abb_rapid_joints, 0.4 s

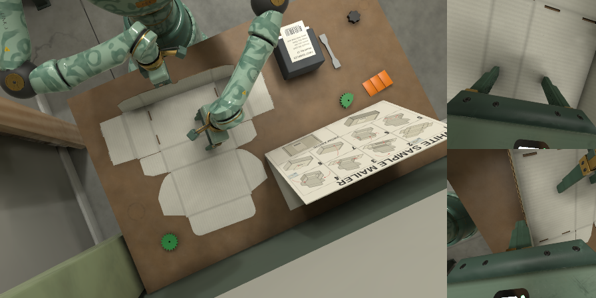R joints 67 22 -92 117 80 -103 38, 362 -19 64, 24 11 -96, 97 -1 24, 0. L joints 68 14 -81 60 103 -76 -27, 539 31 17, 0 -35 -94, -100 -1 0, 89. Torso joints 392. Base. Camera 696 33 1051, -8 4 -100, 34 94 1
T_ROB_R: MoveAbsJ [67.4,22.2,-92.0,117.1,79.9,-103.1,37.7], vmax, fine, tool0;
T_ROB_R: g_MoveTo 0.0;
T_ROB_L: MoveAbsJ [67.6,14.0,-80.6,60.2,103.1,-76.5,-26.6], vmax, fine, tool0;
T_ROB_L: g_MoveTo 89.4;
Set_torso [392.3];
Set_base [0.0,0.0,0.0];

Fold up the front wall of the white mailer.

T_ROB_R: MoveAbsJ [65.4,24.3,-85.3,106.4,81.5,-91.2,19.0], vmax, fine, tool0;
T_ROB_R: g_MoveTo 0.2;
T_ROB_L: MoveAbsJ [66.6,12.9,-80.8,57.7,102.8,-75.9,-28.3], vmax, fine, tool0;
T_ROB_L: g_MoveTo 90.0;
Set_torso [391.3];
Set_base [0.1,0.1,0.0];
